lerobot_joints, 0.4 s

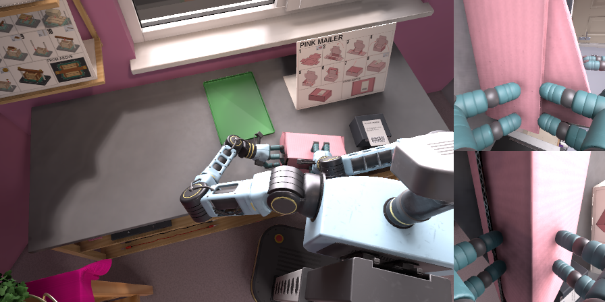R joints 71 -3 -108 106 -143 90 -71, 339 105 881, 51 7 -86, 85 12 52, 50, tips 19 -33 116, 19 33 116, -19 33 116, -19 -34 117. L joints -23 55 -8 98 -54 63 -108, 327 220 842, 13 -92 -38, 5 -37 93, 16, tips 19 17 110, 19 -16 109, -19 -16 109, -19 17 109. Torso joints 740. Base. Camera -185 318 1956, 41 10 -91, 23 -97 -1
{"right_j1.pos": 71.2, "right_j2.pos": -3.2, "right_j3.pos": -107.8, "right_j4.pos": 106.1, "right_j5.pos": -142.8, "right_j6.pos": 89.7, "right_j7.pos": -71.1, "right_grip.pos": 45, "right_thumb_x.pos": 18.6, "right_thumb_y.pos": -33.3, "right_thumb_z.pos": 116.4, "right_index_x.pos": 18.6, "right_index_y.pos": 32.8, "right_index_z.pos": 116.0, "right_middle_x.pos": -18.6, "right_middle_y.pos": 32.7, "right_middle_z.pos": 116.0, "right_ring_x.pos": -18.6, "right_ring_y.pos": -33.5, "right_ring_z.pos": 116.6, "left_j1.pos": -23.3, "left_j2.pos": 55.0, "left_j3.pos": -8.3, "left_j4.pos": 98.3, "left_j5.pos": -54.2, "left_j6.pos": 62.8, "left_j7.pos": -107.6, "left_grip.pos": 15, "left_thumb_x.pos": 18.6, "left_thumb_y.pos": 16.6, "left_thumb_z.pos": 109.5, "left_index_x.pos": 18.6, "left_index_y.pos": -15.8, "left_index_z.pos": 108.9, "left_middle_x.pos": -18.6, "left_middle_y.pos": -15.9, "left_middle_z.pos": 108.9, "left_ring_x.pos": -18.6, "left_ring_y.pos": 16.7, "left_ring_z.pos": 109.3, "t1.pos": 740.5, "forward.pos": 0.0, "left.pos": 0.0, "turn_left.pos": 0.0}

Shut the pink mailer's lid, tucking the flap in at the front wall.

{"right_j1.pos": 70.7, "right_j2.pos": -2.2, "right_j3.pos": -105.7, "right_j4.pos": 104.5, "right_j5.pos": -138.3, "right_j6.pos": 87.9, "right_j7.pos": -74.4, "right_grip.pos": 43, "right_thumb_x.pos": 18.6, "right_thumb_y.pos": -32.7, "right_thumb_z.pos": 115.7, "right_index_x.pos": 18.6, "right_index_y.pos": 32.0, "right_index_z.pos": 115.2, "right_middle_x.pos": -18.6, "right_middle_y.pos": 32.9, "right_middle_z.pos": 116.2, "right_ring_x.pos": -18.6, "right_ring_y.pos": -31.8, "right_ring_z.pos": 115.7, "left_j1.pos": -23.0, "left_j2.pos": 54.8, "left_j3.pos": -8.6, "left_j4.pos": 97.9, "left_j5.pos": -54.4, "left_j6.pos": 62.9, "left_j7.pos": -107.6, "left_grip.pos": 12, "left_thumb_x.pos": 18.6, "left_thumb_y.pos": 13.6, "left_thumb_z.pos": 108.6, "left_index_x.pos": 18.6, "left_index_y.pos": -15.7, "left_index_z.pos": 109.0, "left_middle_x.pos": -18.6, "left_middle_y.pos": -15.9, "left_middle_z.pos": 109.0, "left_ring_x.pos": -18.6, "left_ring_y.pos": 13.2, "left_ring_z.pos": 108.3, "t1.pos": 740.0, "forward.pos": 0.0, "left.pos": 0.1, "turn_left.pos": 0.0}
